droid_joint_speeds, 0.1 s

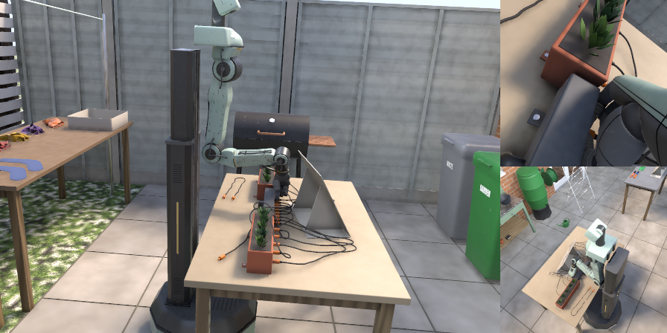R joints 11 -13 113 21 -100 -89, 355 2 26, -3 -27 -96, 15 95 -27, 0, tips 19 44 127, 24 69 131, 8 54 76, -13 51 68. Torso joints 749. Base. Camera 341 -1944 803, -6 95 -30, 100 8 5

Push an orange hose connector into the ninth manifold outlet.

[-0.10, 0.20, -0.16, 0.00, -0.01, 0.11, 1.00, -0.032, -0.101, 0.054, -0.026, 0.109, 0.074, 0.000, 0.000, 0.000, 0.000, 0.000, 0.000, 0.000, 0.000, 0.000, 0.00]
